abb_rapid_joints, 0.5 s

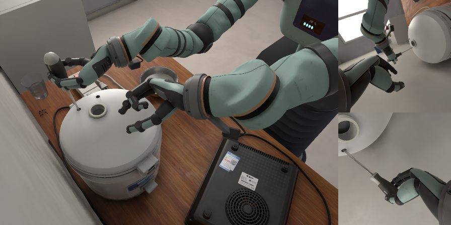R joints 65 15 -2 73 -5 -65 -37, 753 -263 393, 59 -80 -11, 80 60 -5, 23, tips 12 20 104, 20 56 106, 5 56 105. L joints 127 24 -137 47 36 37 18, 723 -46 427, 85 -25 -47, 28 96 0, 15, tips 13 -20 104, 13 -59 105, 5 -37 62. Torso joints 242. Camera 834 185 778, -39 -45 -80, -76 65 1
T_ROB_R: MoveAbsJ [65.0,14.5,-2.0,73.2,-5.2,-64.9,-36.5], vmax, fine, tool0;
T_ROB_R: g_MoveTo 23.3;
T_ROB_R: Set_thumb [12.2,20.2,104.4];
T_ROB_R: Set_index [19.8,56.0,105.6];
T_ROB_R: Set_middle [5.0,56.2,105.3];
T_ROB_L: MoveAbsJ [127.0,23.8,-136.9,47.3,36.2,37.0,18.4], vmax, fine, tool0;
T_ROB_L: g_MoveTo 15.4;
T_ROB_L: Set_thumb [12.8,-19.9,104.4];
T_ROB_L: Set_index [12.6,-59.0,105.0];
T_ROB_L: Set_middle [5.0,-36.8,62.5];
Set_torso [241.8];

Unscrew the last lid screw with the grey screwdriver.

T_ROB_R: MoveAbsJ [57.1,27.0,-4.4,83.6,27.8,-53.6,-56.7], vmax, fine, tool0;
T_ROB_R: g_MoveTo 8.5;
T_ROB_R: Set_thumb [16.6,37.8,99.6];
T_ROB_R: Set_index [18.9,46.2,102.5];
T_ROB_R: Set_middle [4.6,47.7,102.3];
T_ROB_L: MoveAbsJ [126.8,23.6,-137.1,46.8,36.0,37.3,18.7], vmax, fine, tool0;
T_ROB_L: g_MoveTo 15.1;
T_ROB_L: Set_thumb [13.0,-19.9,104.4];
T_ROB_L: Set_index [12.4,-59.2,105.0];
T_ROB_L: Set_middle [5.0,-36.7,62.8];
